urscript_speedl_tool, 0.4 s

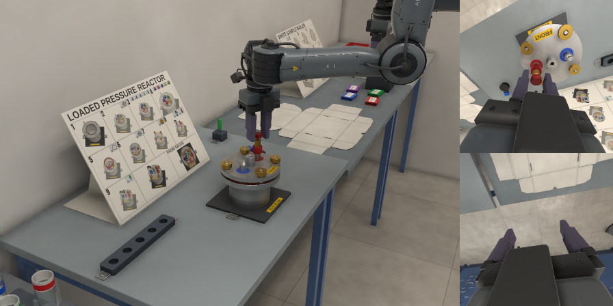R 481 411 1593, 0 100 0, 47 0 88, 94. L 78 514 1191, 0 100 0, -88 0 -48, 31. Base. Camera 1510, 0 43 90, 100 -1 0

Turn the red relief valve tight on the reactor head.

speedl(in_tool([0.000, 0.000, 0.000, 0.00, 0.00, 0.00]), a=5) # right
rq_move(0) # right
speedl(in_tool([0.000, -0.002, -0.001, 0.00, 0.01, -2.11]), a=5) # left
rq_move(170) # left
set_base([0.000, 0.000, 0.000])
